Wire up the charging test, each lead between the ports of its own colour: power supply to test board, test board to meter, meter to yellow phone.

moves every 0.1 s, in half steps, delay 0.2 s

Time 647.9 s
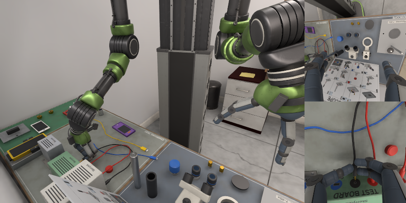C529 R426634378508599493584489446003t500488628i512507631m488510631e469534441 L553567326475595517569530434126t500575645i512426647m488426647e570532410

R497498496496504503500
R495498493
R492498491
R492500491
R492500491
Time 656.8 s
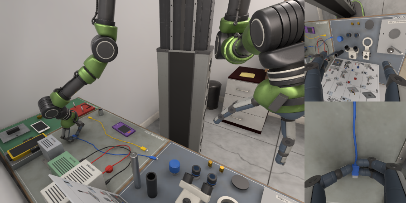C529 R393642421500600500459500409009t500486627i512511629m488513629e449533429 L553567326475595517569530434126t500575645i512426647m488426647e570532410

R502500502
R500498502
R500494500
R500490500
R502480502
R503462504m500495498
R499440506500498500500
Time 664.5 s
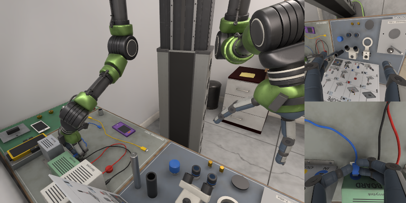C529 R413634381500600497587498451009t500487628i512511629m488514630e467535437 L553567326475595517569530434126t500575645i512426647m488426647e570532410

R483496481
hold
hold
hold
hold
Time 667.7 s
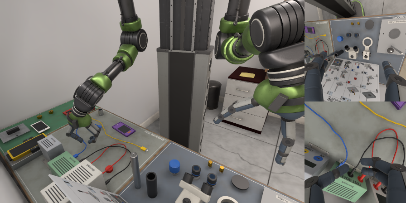C529 R425620387501600499600499503024t500479630i512519631m488520631e478531459 L553567326475595517569530434126t500575645i512426647m488426647e570532410

R540500520500452500500
R540498520500450500500
R538500520498450500500
R540502520498450500500
R540504520498452500500
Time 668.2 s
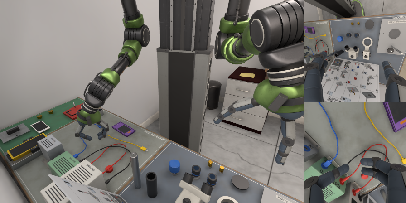C529 R434620392501600500591499541024t500479630i512519631m488520631e481527470 L553567326475595517569530434126t500575645i512426647m488426647e570532410

R540508520500452502500
R539514518500452500500
R537520518500452500500
R535524516498456500500
R529522513498464500500
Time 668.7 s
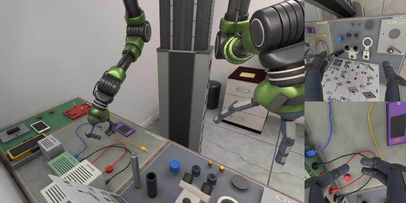C529 R442622396500600500571500570024t500479630i512519631m488520631e483523477 L553567326475595517569530434126t500575645i512426647m488426647e570532410

R522520511500474500500
hold
R507506503500494500500
hold
hold
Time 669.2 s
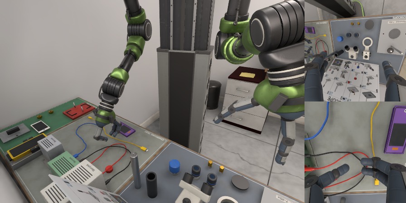C529 R446626398500600500558500581024t500479630i512519631m488520631e484522479 L553567326475595517569530434126t500575645i512426647m488426647e570532410

hold
B499499500
B496494499
B489483498
B481470497
B475459496
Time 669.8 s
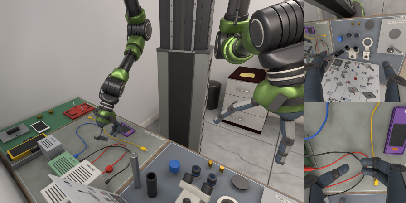C529 R446626399500600500558500582024t500479630i512519631m488520631e483522480 L553567327475595517568530434126t500575645i512426647m488426647e569532411

B470452495
B468449495
B468449495
B470452495
B474459496
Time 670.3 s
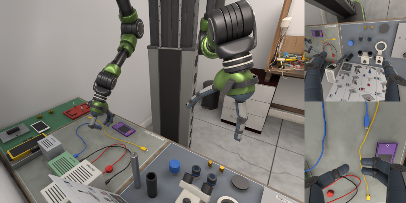C529 R430626425500600500559500581024t500479630i512519631m488520631e467522508 L535567352476595517567529432126t500575645i512426647m488426647e552532437

B480468497
B487479498
hold
hold
hold
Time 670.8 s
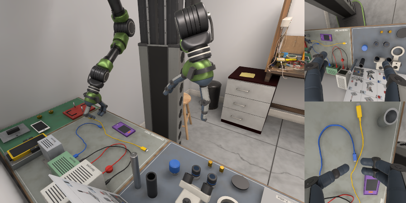C529 R419626444500600499560500580024t500479630i512519631m488520631e458522523 L523567369476595517567529431126t500575645i512426647m488426647e543532451

hold
hold
hold
hold
hold
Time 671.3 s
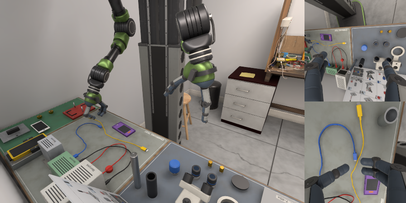C529 R419626442500600500560500580024t500479630i512519631m488520631e459522523 L524567367475595518566530432126t500575645i512426647m488426647e543532451

hold
hold
R496510503500506500500t500504500i500497500m500496500
R487524508500514500500t500503499i500498499m500498499
R474546514500524500500t500503500i500497500m500497500
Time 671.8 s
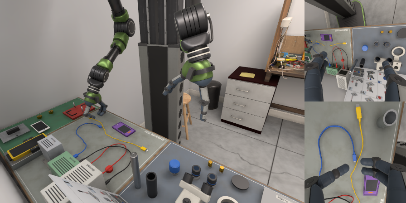C529 R419626443500600500560500580023t500479630i512519631m488520631e459522523 L523567368476595518567530432126t500575645i512426647m488426647e543532451

R466562518500532500500t500502498i500498499m500498499
R470570517500530500500t500501500i500500501m500500501
R480566512500520500500i500499500m500499500
R492550503i500500501
R502530498500498502500i500499500
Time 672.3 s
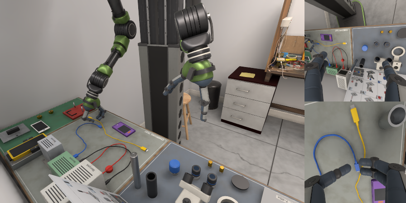C529 R414635446500600500572500569016t500483629i512516630m488517630e460525516 L523567368476595518567530432126t500575645i512426647m488426647e543532451

R511514492500490502500
R516504489500484500500
R520502487500480500500
R520500487500480500500
R520502485500480500500
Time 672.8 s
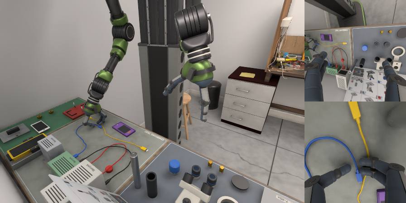C529 R415642445500600500572500570016t500483629i512516631m488516630e457527513 L523567368476595518567530432126t500575645i512426647m488426647e543532451

R518502487500482500500
R512506490
R507512495t500499501
Rm500501501
R502510502t500502502i500496500m500496501
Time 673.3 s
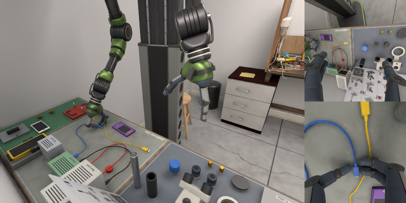C529 R418642442499600500562501579015t500484628i512516631m488516630e454527514 L523567368476595518567530432126t500575645i512426647m488426647e543532451

Rt500503502i500495501
Ri500495500m500495500
Rt500503501m500495500
Rt500501500m500498499
Rt500503499i500497499m500497499
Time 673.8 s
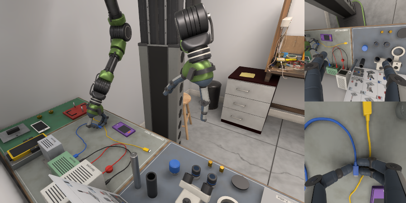C529 R419642441499600499561501579008t500487628i512511631m488514631e453527514 L523567368476595518567530432126t500575645i512426647m488426647e543532451

R499510504502500500500t500505498i500496498m500495498
hold
hold
hold
R498506502
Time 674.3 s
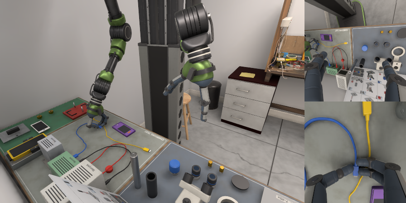C529 R419642442500600500561500579005t500489627i512510630m488512630e453527514 L523567368476595518567530432126t500575645i512426647m488426647e543532451

R498502502
R498500502
R498496502
R498492502
R498486502i500496498
R500470502
R500452500500502500500m500495498
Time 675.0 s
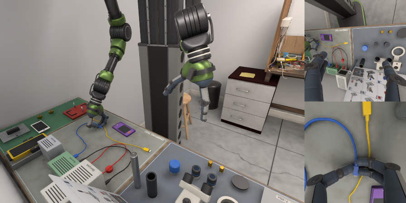C529 R419642442500600500561500579005t500488628i512510630m488512630e453527514 L523567368476595518567530432126t500575645i512426647m488426647e543532451

R496432488500512500500
R490422475500524500500
R486428464500536500500
R483444456500544500500
R482464450500548500500
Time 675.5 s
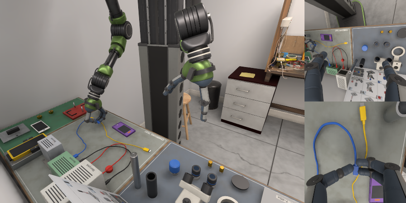C529 R418630440500600500567500574005t500488628i512510630m488512630e453525519 L523567368476595518567530432126t500575645i512426647m488426647e543532451

R482480450500548500500
R482490450500548500500
R484496452500548502500
R484498450500548502500
R484498450500548502500
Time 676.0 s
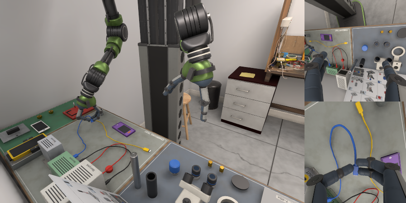C529 R415624431500600500586500550005t500488628i512510630m488512630e448528514 L523567368476595518567530432126t500575645i512426647m488426647e543532451

R482498450500548500500
R482500452502548500500
R482500452502548500500
R482500452502548500500
R482498452500548500500
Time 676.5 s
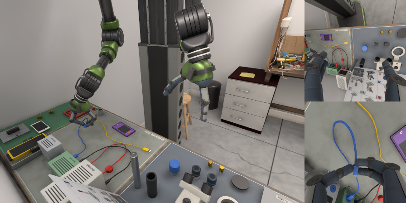C529 R411624419500600501599500514005t500488628i512510630m488512630e443533497 L523567368476595518567530432126t500575645i512426647m488426647e543532451

R482498452500548500500
R484500452500548500500
R484504452500548500500
R482508452500548500500
R480512453502546500500
